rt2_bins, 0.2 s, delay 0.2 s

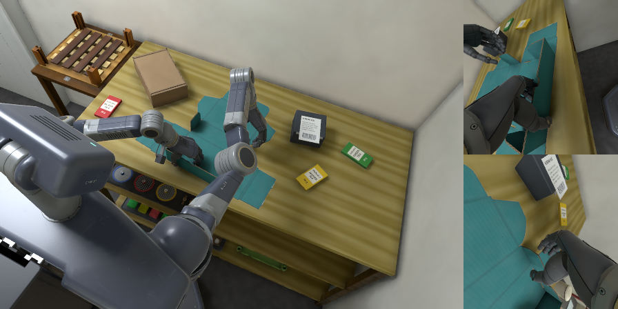R 604 -162 76, -41 18 -89, 17 -95 -27, 48, tips 15 15 125, 21 79 126, 4 78 125, -12 79 122, -27 81 109. L 432 -1 21, -6 10 -99, -49 86 12, 53, tips 15 -13 124, 21 -81 125, 4 -80 125, -12 -81 122, -27 -83 109. Base. Camera -66 -346 1053, 50 18 -85, 43 -90 7

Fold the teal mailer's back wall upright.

0 128 128 122 128 128 128 127 128 128 128 128 128 128 128 128 128 128 128 128 128 128 128 128 128 128 128 128 128 123 128 128 128 128 128 128 128 128 128 128 128 128 128 128 128 128 128 128
